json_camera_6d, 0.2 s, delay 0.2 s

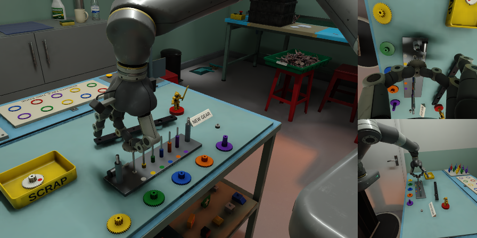R -112 57 674, -9 84 54, -74 -42 52, 8, tips 0 -17 157, 30 94 176, 0 14 159, -30 95 176. Base. Camera 493, 3 -87 -49
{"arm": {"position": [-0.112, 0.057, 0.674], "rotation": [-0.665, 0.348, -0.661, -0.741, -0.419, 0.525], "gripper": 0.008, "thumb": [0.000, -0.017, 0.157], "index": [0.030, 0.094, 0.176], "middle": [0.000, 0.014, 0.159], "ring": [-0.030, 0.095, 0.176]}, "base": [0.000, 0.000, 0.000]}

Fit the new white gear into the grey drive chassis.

{"arm": {"position": [-0.113, 0.066, 0.679], "rotation": [-0.666, 0.346, -0.661, -0.740, -0.419, 0.526], "gripper": 0.000, "thumb": [0.000, -0.013, 0.155], "index": [0.030, 0.094, 0.176], "middle": [0.000, 0.007, 0.156], "ring": [-0.030, 0.095, 0.176]}, "base": [0.000, 0.000, 0.000]}
